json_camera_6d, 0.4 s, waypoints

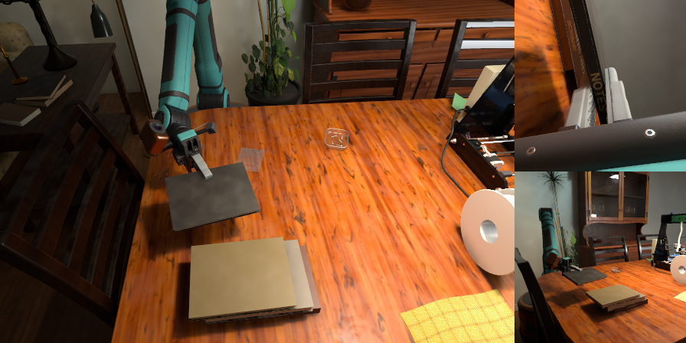R -126 12 792, 53 68 -51, 5 -62 -78, 12. Camera 680, 0 -72 -69
{"arm": {"position": [-0.126, 0.012, 0.792], "rotation": [0.846, -0.392, 0.361, 0.047, -0.620, -0.783], "gripper": 0.012}}

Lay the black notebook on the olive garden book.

{"arm": {"position": [-0.087, 0.090, 0.715], "rotation": [0.920, -0.296, 0.258, 0.015, -0.631, -0.776], "gripper": 0.000}}
